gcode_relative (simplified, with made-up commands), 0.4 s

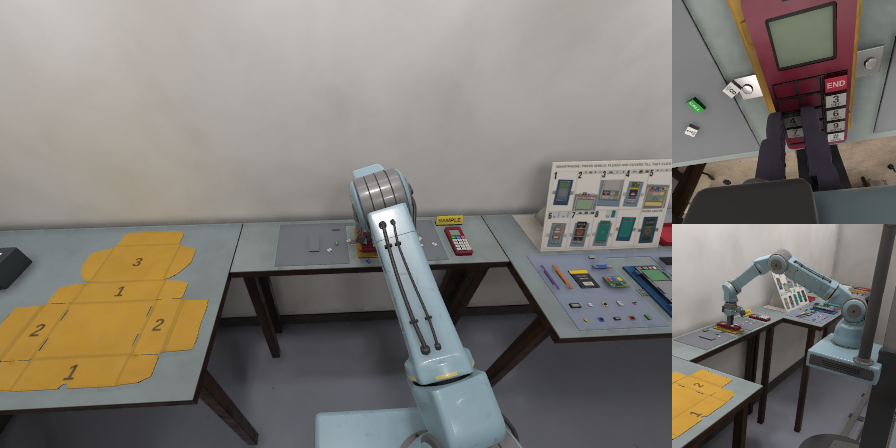R 695 58 846, 1 -1 -100, 0 -100 1, 14. Camera 20 181 1536, 73 -4 -68, -5 -100 0

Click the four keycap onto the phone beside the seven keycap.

G91 G1 X-0.3 Y-0.1 Z11.7 A0.3 B0.0 C-0.3 S27.8
